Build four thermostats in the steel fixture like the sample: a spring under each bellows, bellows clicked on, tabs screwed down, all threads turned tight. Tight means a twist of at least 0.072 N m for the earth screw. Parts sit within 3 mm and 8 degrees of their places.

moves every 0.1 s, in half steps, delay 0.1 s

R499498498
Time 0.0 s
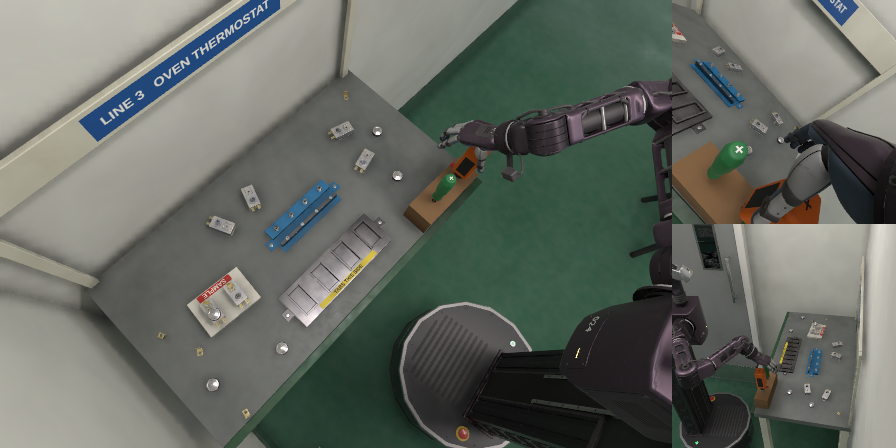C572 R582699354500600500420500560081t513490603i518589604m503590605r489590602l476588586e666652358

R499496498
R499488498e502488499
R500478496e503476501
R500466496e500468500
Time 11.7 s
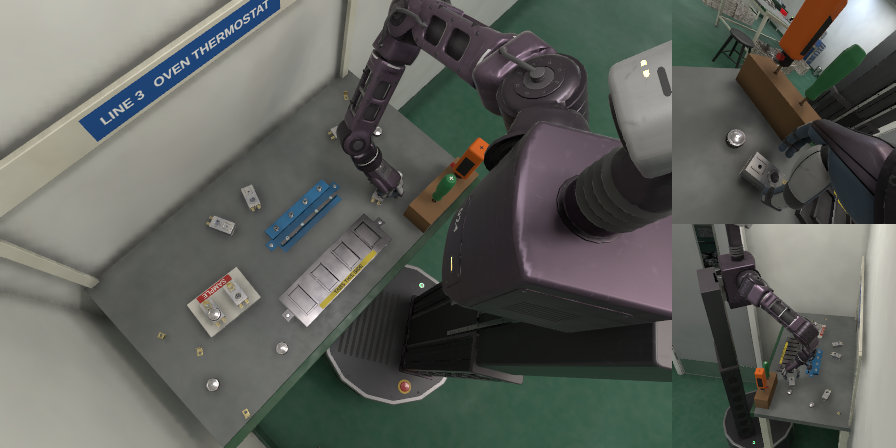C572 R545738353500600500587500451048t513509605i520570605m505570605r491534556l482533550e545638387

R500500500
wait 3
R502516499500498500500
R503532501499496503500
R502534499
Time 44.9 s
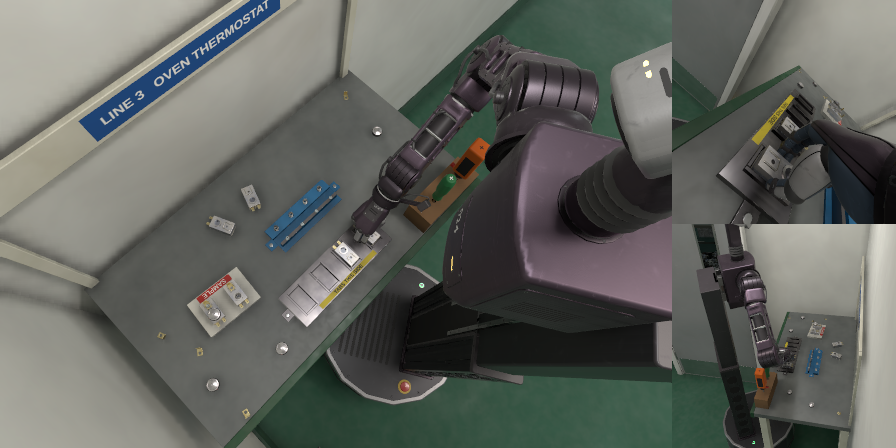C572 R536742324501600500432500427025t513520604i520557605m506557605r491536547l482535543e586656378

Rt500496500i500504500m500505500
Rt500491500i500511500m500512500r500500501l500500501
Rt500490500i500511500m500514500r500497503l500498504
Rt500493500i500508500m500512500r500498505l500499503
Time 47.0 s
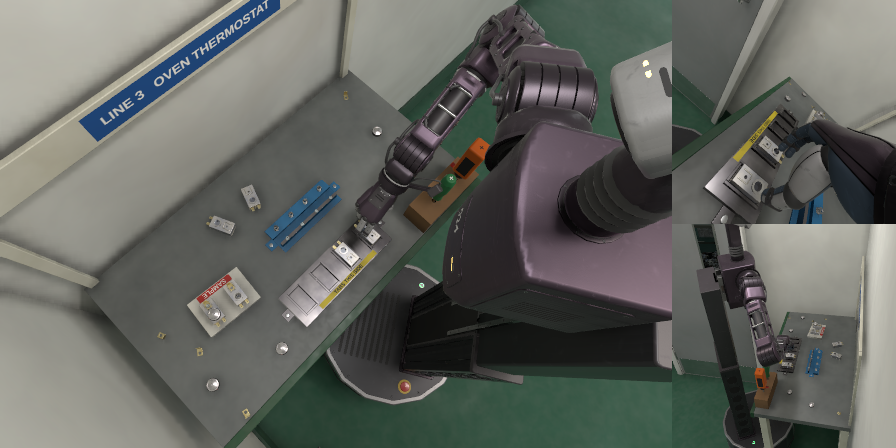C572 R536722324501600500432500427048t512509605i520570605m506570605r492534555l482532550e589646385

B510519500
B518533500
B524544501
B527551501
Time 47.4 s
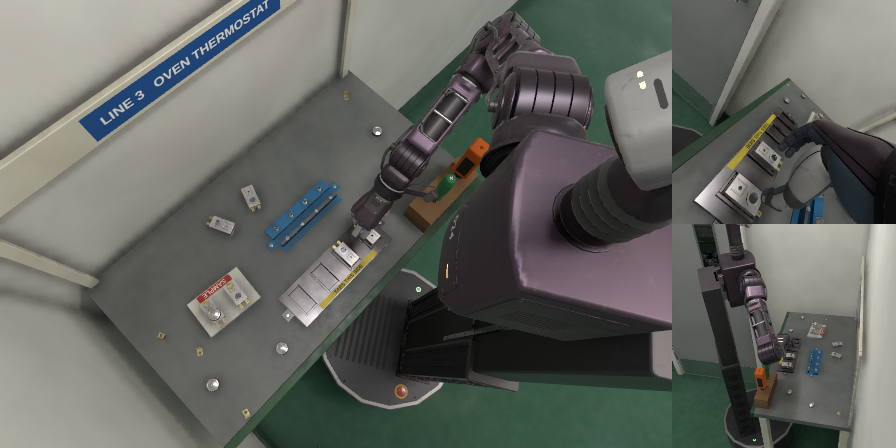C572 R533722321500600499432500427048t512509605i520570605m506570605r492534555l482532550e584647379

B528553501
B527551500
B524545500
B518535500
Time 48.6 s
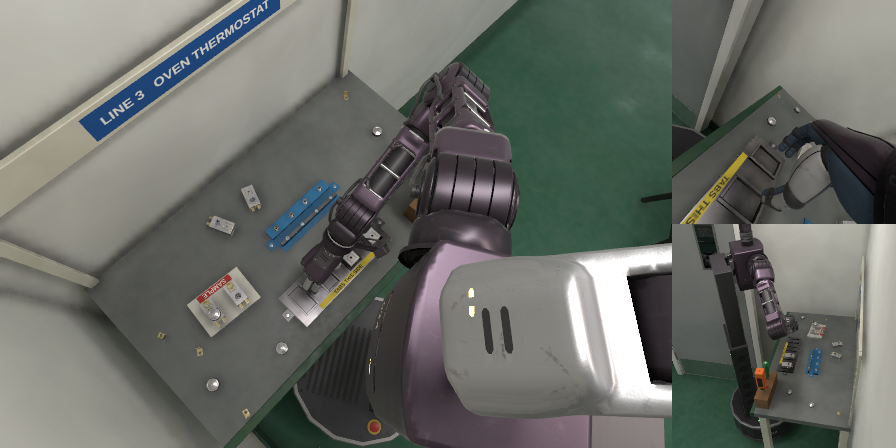C572 R507722292501600500432500427048t512509605i520570605m506570605r492534555l482532550e560646353

hold
hold
hold
hold
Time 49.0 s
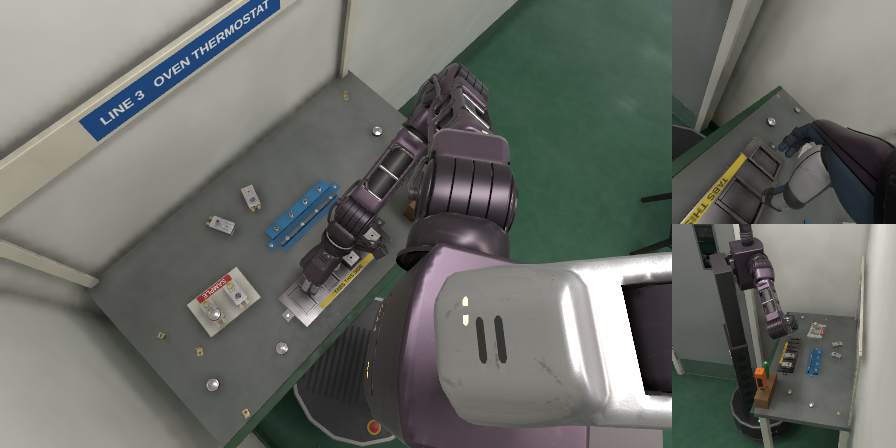C572 R507722291501600500432500427048t512509605i520570605m506570605r492534555l482532550e560646353

R498506496e500506500
R499522498e500520500
R499538498e500534500
R499544498e500540500
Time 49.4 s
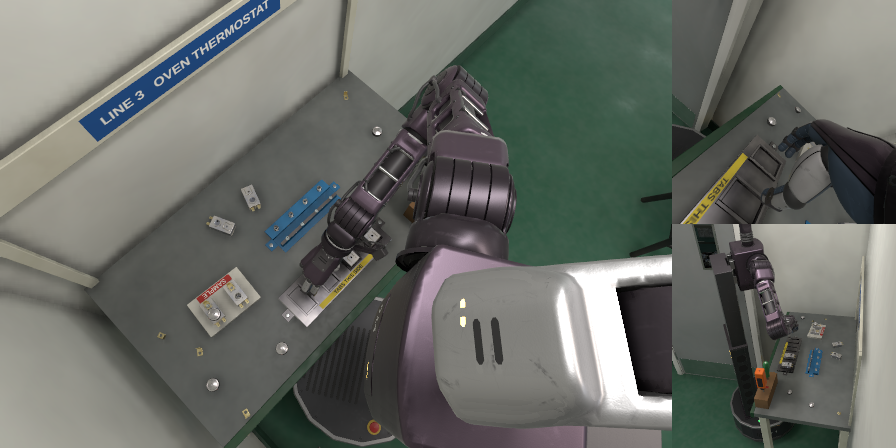C572 R507724291501600500432500427048t512509605i520570605m506570605r492534555l482532550e560648353

R497538499e501538502
R499524498e500526504
R499508498e500510504
hold
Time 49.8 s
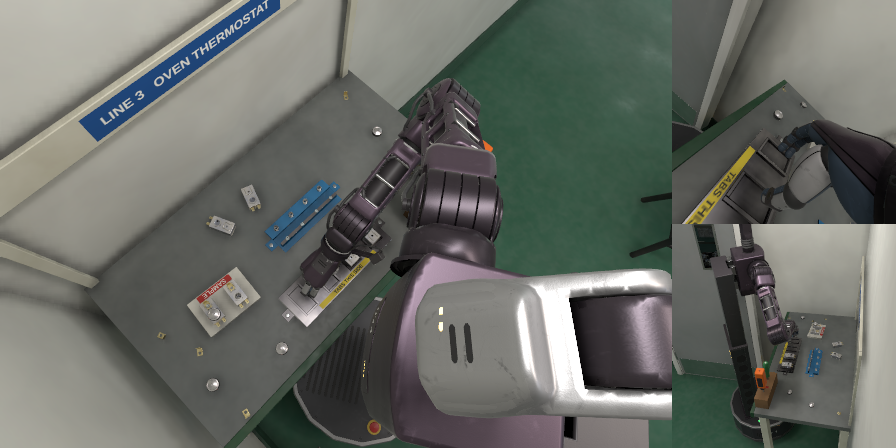C572 R507731291501600500432500427048t512509605i520570605m506570605r492534555l482532550e560656353

hold
hold
hold
R475500512500496500500
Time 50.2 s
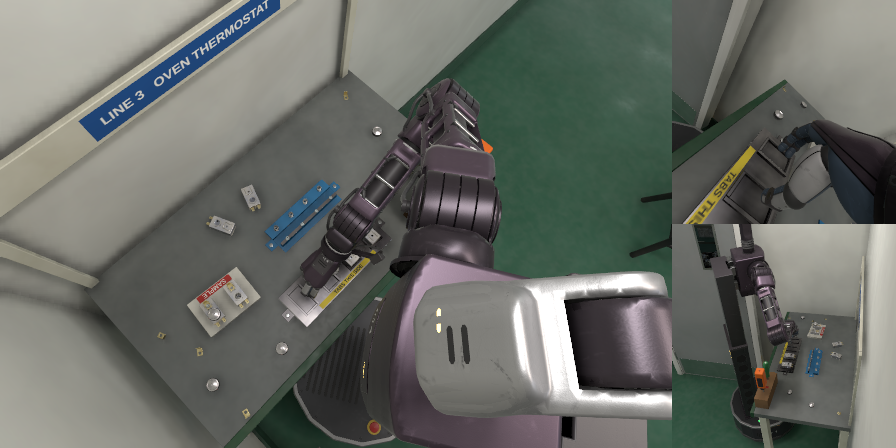C572 R507732291501600500432500427048t512509605i520570605m506570605r492534555l482532550e560656353

R447500529500490500500
R418498547500484500500
R402498555500482500500
R394498561500482500500
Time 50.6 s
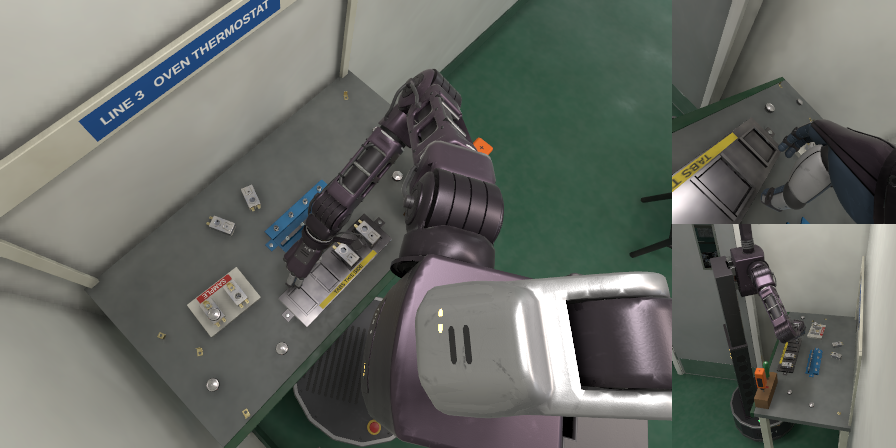C572 R496732298501600500438500421048t512509605i520570605m506570605r492534555l482532550e551654356

R392496562500480500500e424492503
R394496561500480500500e432504492
R393496559500480500500
R393500559501480502500
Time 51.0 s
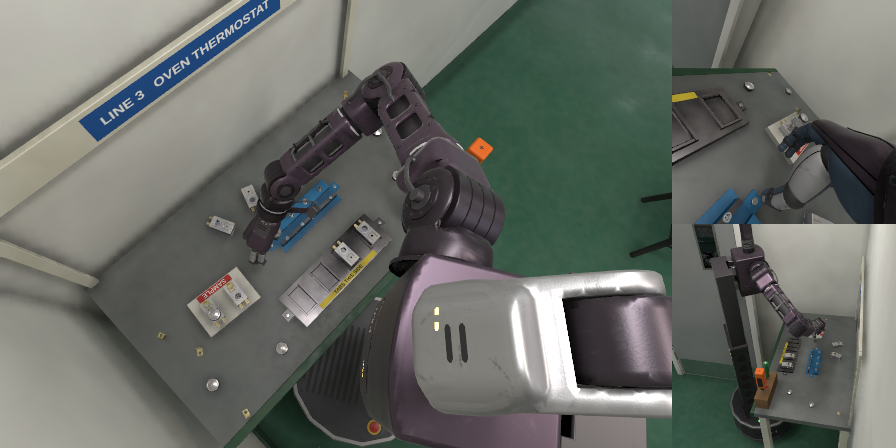C572 R474731312501600500449501414048t512509605i520570605m506570605r492534555l482532550e536652357

R394504557501480502500
R404512554501482502500
R418518547501484502500
R441522535501490502500
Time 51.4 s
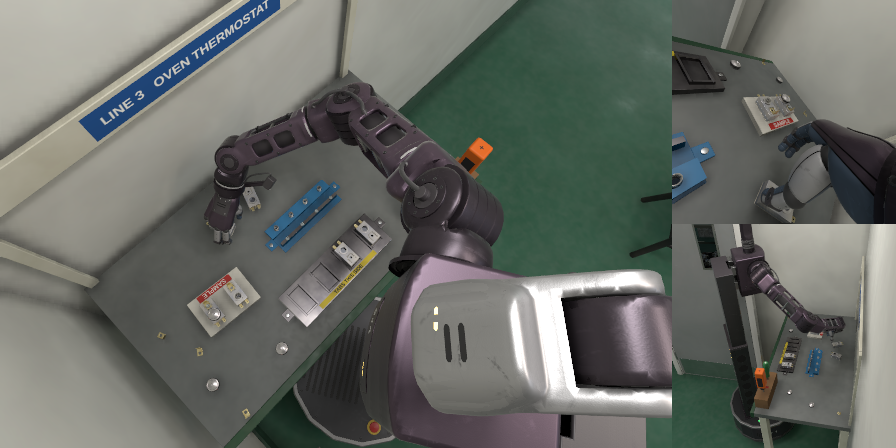C572 R454733324500600499461500408048t512509605i520570605m506570605r492534555l482532550e520657350

R464524522503494501500
R485522510
R495516504502498499500
R500510500
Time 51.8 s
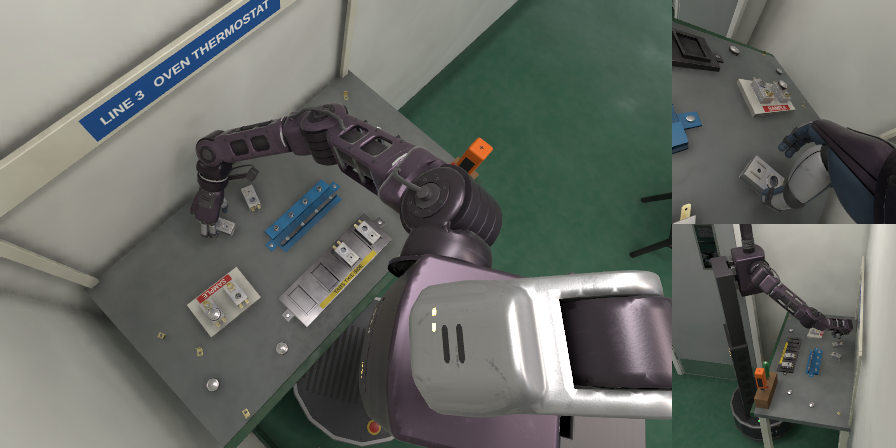C572 R447737328500600500466500406048t512509605i520570605m506570605r492534555l482532550e509660342

R500506500
hold
hold
hold
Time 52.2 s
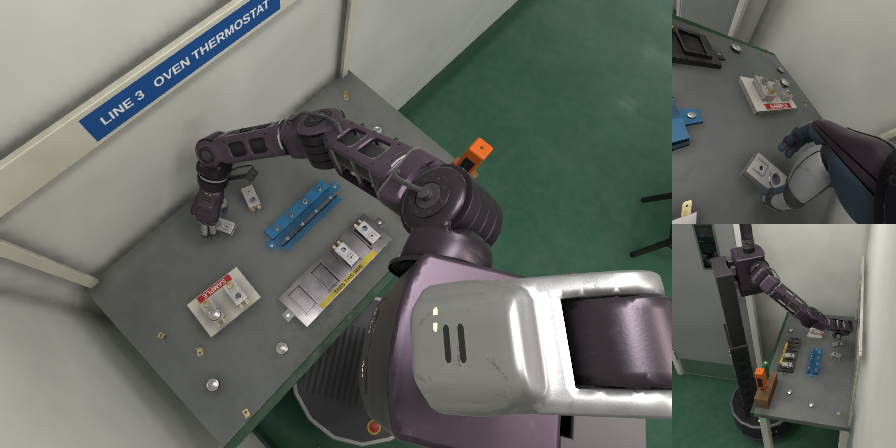C572 R447738328501600500466500406048t512509605i520570605m506570605r492534555l482532550e507661340

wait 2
R501500497
R501502497
R502516499501500502500
R502528499
R504530498
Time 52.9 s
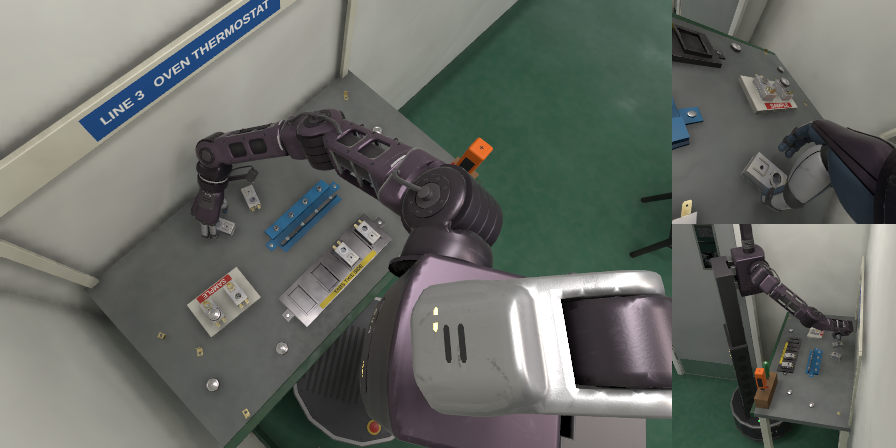C572 R447740328500600500466500406048t512509605i520570605m506570605r492534555l482532550e507662340

R501522497
R501514497
R501508497
hold
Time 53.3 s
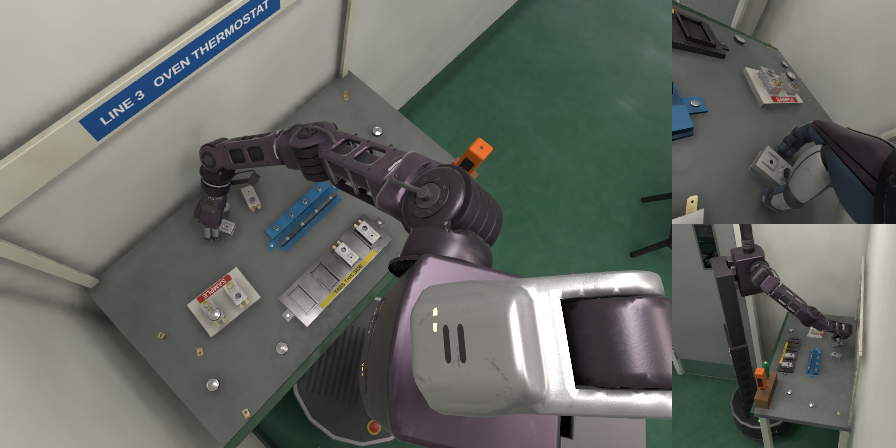C572 R447745328500600500466500406048t512509605i520570605m506570605r492534555l482532550e504664335

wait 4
R502498499
hold
R502498499
hold
hold
Rt500505500i500495500m500495500
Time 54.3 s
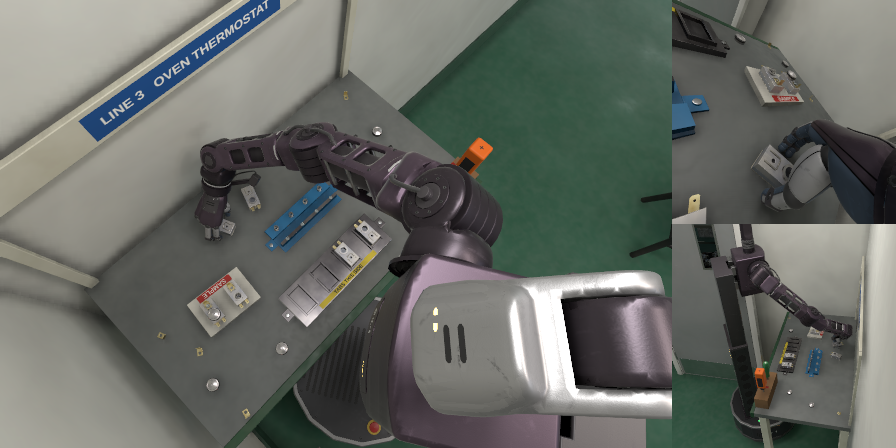C572 R447745328500600500466500406048t512509605i520570605m506570605r492534555l482532550e504664335

hold
Rt500505500i500495500m500495500
Rt500504500i500495500m500495500
Rt500504500i500495500m500495500
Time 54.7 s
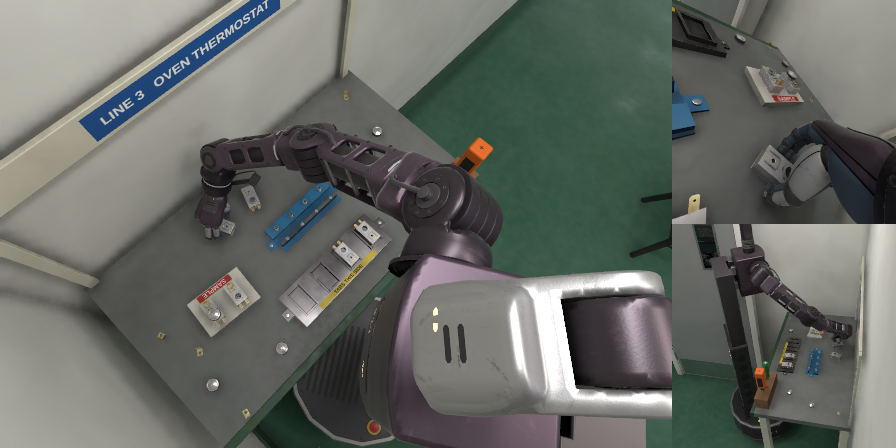C572 R447745328500600500466500406039t513513605i520565605m506564605r492534555l482532550e504664335

Rt500504500i500495500m500495500
Rt500504500i500495500m500495500
Rt500505500i500495500m500494500
Rt500505500i500495500m500494500
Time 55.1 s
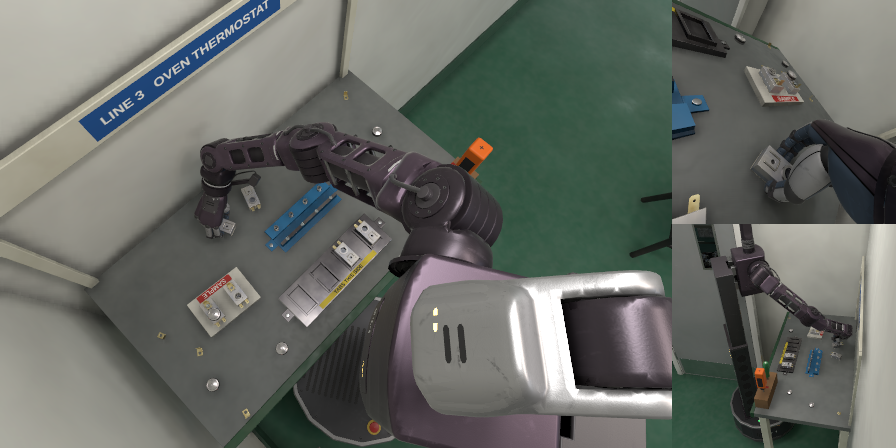C572 R447745328500600500466500406029t513517605i520559605m506559605r492534555l482532550e504664335

Rt500504499i500498499m499498499
Rt501513496i499495498m499495497r500501498l500501499
Rt502522493i499491497m499492495r500500497l501500498
R501490497t502523493i499490497m500490496
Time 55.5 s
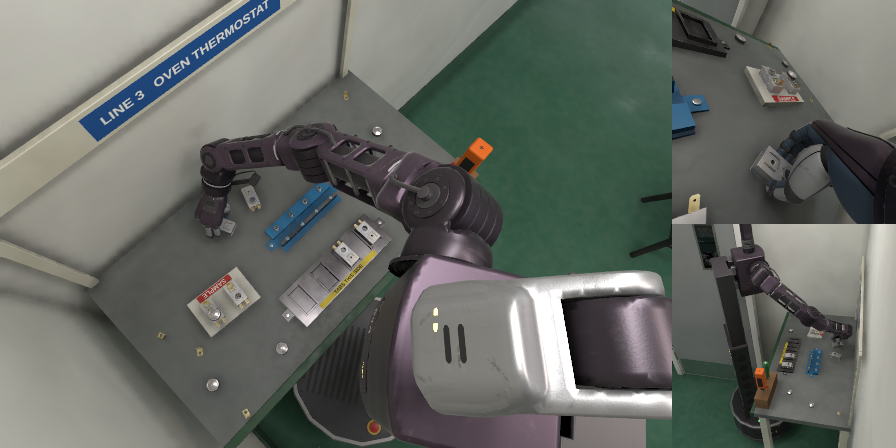C572 R447745328500600500466500406026t513519604i520557605m505557605r492534554l482533549e504664335

R501472497i499489497m500489496r500500498l501500498
R501454497r500500498l501500498
R502438499r500500498e525468548
R502436499r500500498l500500498
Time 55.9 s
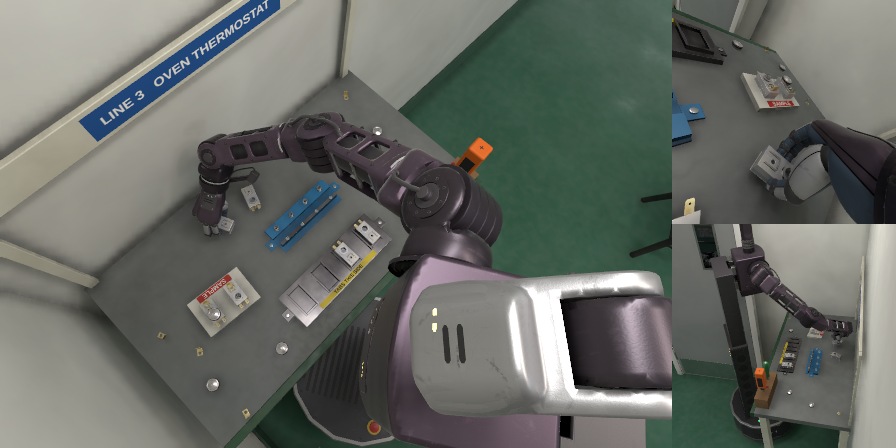C572 R447739328500600500466500406025t513520604i520557605m506557605r492534552l483533547e507662339

R501448497
R501466497r500500498l500500498
hold
hold
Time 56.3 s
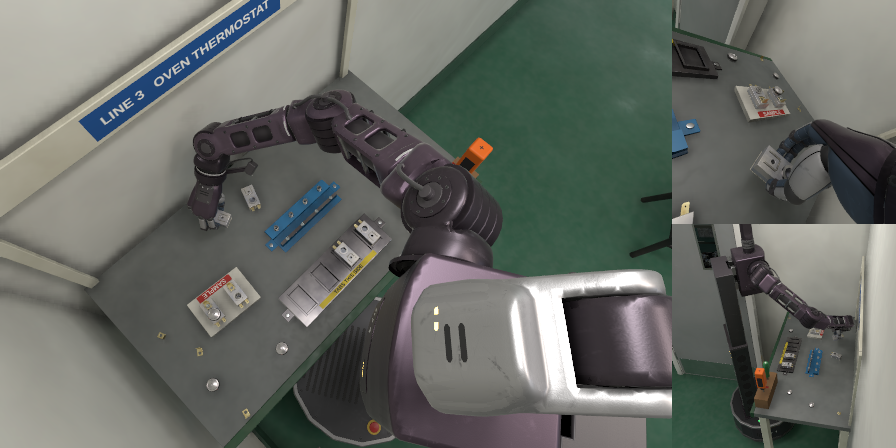C572 R447730328500600500466500406025t513520604i520557605m506557605r492534550l482533545e511657346

Rr500501498l500501499
hold
hold
R501498497 B503496499
B507491497
